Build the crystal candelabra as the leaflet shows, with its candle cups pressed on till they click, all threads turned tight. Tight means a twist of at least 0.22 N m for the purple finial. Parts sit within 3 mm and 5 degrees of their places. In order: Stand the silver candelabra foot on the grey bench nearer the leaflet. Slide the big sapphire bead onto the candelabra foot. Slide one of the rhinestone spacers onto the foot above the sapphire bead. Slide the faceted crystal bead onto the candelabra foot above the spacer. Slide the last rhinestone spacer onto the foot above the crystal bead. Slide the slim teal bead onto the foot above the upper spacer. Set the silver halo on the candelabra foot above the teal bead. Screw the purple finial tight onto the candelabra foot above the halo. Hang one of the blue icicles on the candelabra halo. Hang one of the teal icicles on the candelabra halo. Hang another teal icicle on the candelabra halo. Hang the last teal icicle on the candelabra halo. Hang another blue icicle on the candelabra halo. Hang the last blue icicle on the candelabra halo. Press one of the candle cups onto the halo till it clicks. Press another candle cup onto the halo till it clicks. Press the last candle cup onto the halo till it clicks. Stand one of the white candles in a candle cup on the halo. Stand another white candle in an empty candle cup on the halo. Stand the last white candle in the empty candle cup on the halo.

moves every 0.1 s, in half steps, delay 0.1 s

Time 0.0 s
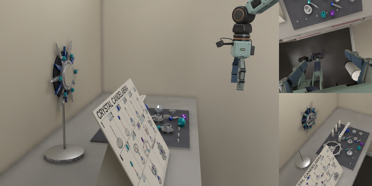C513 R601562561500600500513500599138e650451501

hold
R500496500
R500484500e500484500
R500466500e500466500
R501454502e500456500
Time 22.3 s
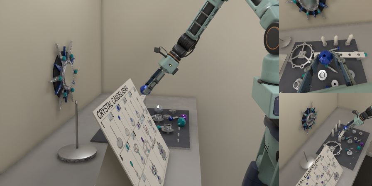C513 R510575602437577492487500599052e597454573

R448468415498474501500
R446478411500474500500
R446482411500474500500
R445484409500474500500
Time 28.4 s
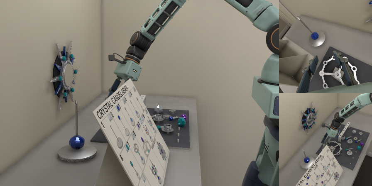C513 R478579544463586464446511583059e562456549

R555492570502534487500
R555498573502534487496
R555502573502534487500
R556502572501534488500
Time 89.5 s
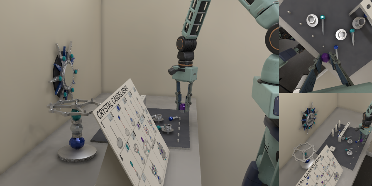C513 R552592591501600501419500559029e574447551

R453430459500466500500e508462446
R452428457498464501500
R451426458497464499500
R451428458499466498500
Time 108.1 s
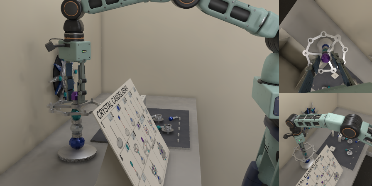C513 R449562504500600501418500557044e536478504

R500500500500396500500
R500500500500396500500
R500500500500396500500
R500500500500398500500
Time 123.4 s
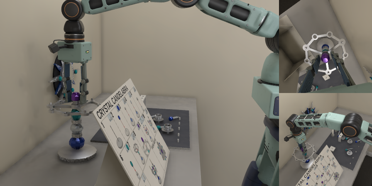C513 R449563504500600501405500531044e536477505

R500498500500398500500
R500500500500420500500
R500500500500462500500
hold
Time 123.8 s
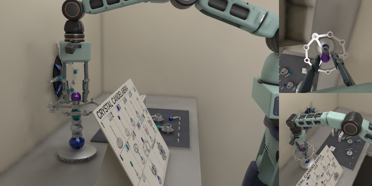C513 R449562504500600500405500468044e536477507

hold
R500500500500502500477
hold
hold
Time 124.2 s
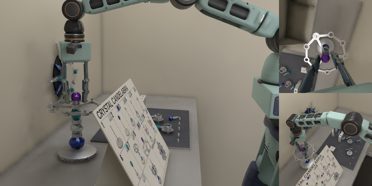C513 R449562504500600500406500467041e536477508

hold
hold
hold
hold
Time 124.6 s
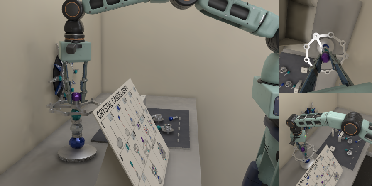C513 R450562504500600500406500467029e536477508

hold
R498500501500544500500
R498500501500588500500
R500500500500604500500e500498479
R500500500500604500500
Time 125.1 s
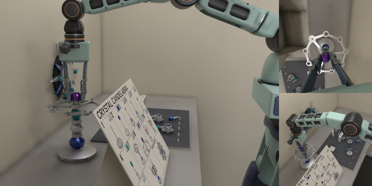C513 R450562504500600500400500499029e536477506

R500500500500604500500
R500500500500604500500
R500500500500606500500
R500500500500604500500
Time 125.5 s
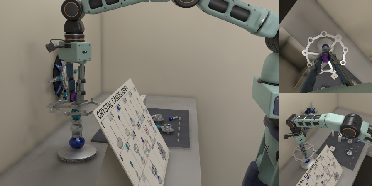C513 R449562504500600500429500570029e536477503

R500500500500604500500
R500500500500602500500
R500500500500604500500
R500500500500604500500
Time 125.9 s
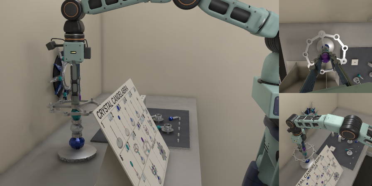C513 R449562504500600500500500600029e536478500

R500500500500606500500
R500500500500606500500
R500500500500602500500
R500500500500602500500
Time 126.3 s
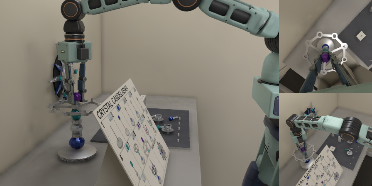C513 R449562504500600500572500570029e536478498

R500500500500604500500
R500500500500604500500
R500500500500604500500
R500502500500600500500
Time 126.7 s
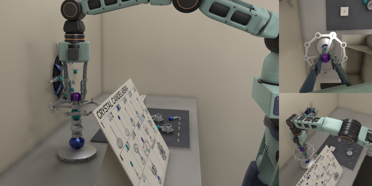C513 R449562504500600500600500500029e536479496

R500502500502564499500
hold
hold
hold
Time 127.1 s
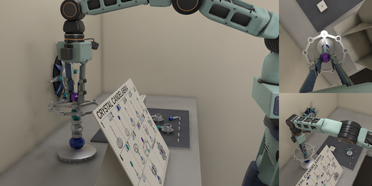C513 R449562504500600500589500455029e536480494

R500500500500502500518
R500498500500500500500
R500490500
R500478500
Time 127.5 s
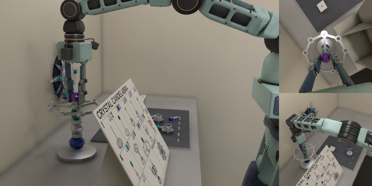C513 R449562504500600500589500455041e536480494

R502458504
R506444511
R518450529503502501500
R531468554504504500496e519454497
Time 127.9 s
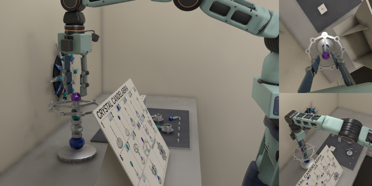C513 R450554505500600500589500455048e537476495

R544490574505504497500
R552508585507506496493
R563514589508506498500
R571514582508506498500
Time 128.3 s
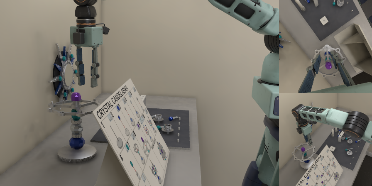C513 R459551520501600504587501452041e542466495

R575510573507506496500
R580512573509506495496
R581512572509506495500
R582510569509506495500
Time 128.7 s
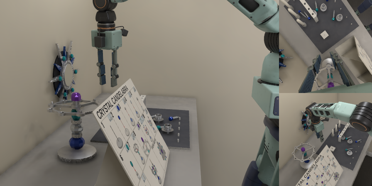C513 R476554538503599510585502448036e549455496

R584510569506506494500
R585510566506508494497
R591510560508508494500
R594510549508508494500
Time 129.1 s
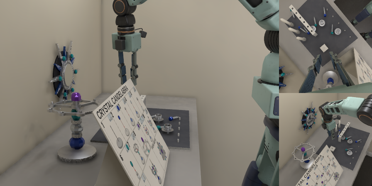C513 R494556553507599514583503444034e555448498

R598508543505508493500
R600508542505508493500
R594508541505508493500
R588508537505508493500
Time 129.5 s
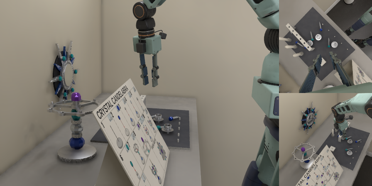C513 R516558563512598518579502439034e561442500

R567506528503508494500
R543504518503506496500
R518502508
hold
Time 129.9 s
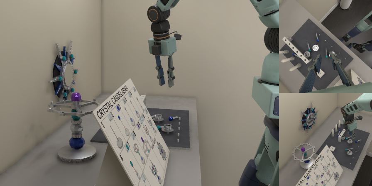C513 R531560569516597520576501435034e564439501

R500500500
hold
hold
B499496500
B499489500
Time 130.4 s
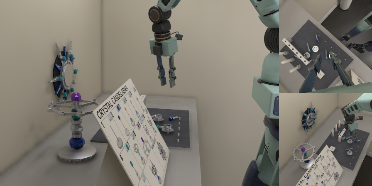C513 R532560569517597520576501435034e564439501

B499481500
B500475500
B500471500
B499469499
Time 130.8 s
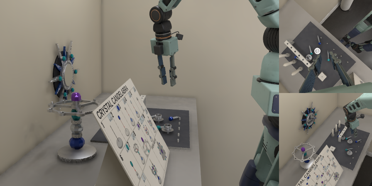C513 R533560577517597520576501435034e566439508

B499469499
B499473500
B499478500
B500484500
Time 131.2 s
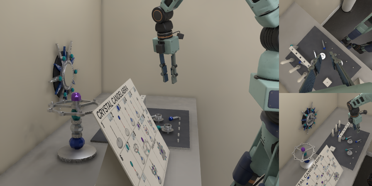C513 R536560590517597520575500434034e568439521

B500491500
hold
hold
hold
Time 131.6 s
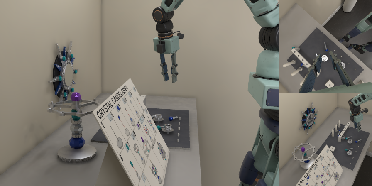C513 R536560595517597520575500434034e569439526

hold
hold
R500504500
R500516500e500516500
